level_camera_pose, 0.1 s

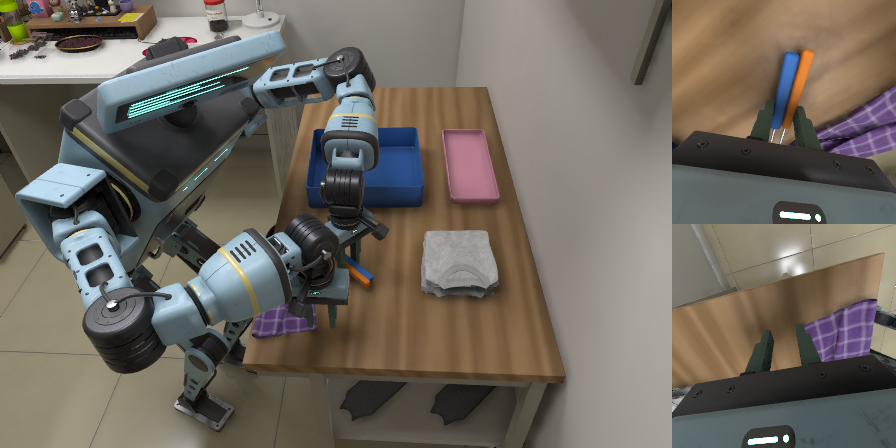R -68 810 631, 1 100 -1, -100 1 9, 32. L -15 841 813, 0 100 0, -77 0 -64, 28. Base. Camera 874, -3 67 74, 100 5 0
R483703408501600499400501509032 L496710453500600500423500436028 B500500500

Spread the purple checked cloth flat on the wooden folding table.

R482703408 L495710456500600500423500436000
